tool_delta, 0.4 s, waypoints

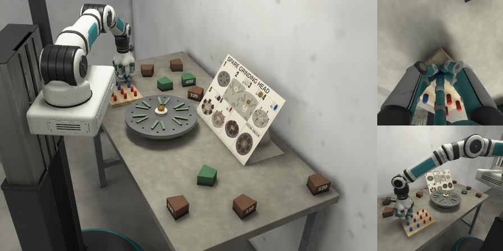R -293 1033 1830, 0 100 0, 33 0 -94, 10, tips 0 -12 147, 13 -4 146, 8 11 147, -8 11 147, -12 -4 146. Base. Camera 1082, 1 58 81, 100 -2 0

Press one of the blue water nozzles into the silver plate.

R516529429500500500490t500515491i481506488m488483487r512484488l518506488 B500500500
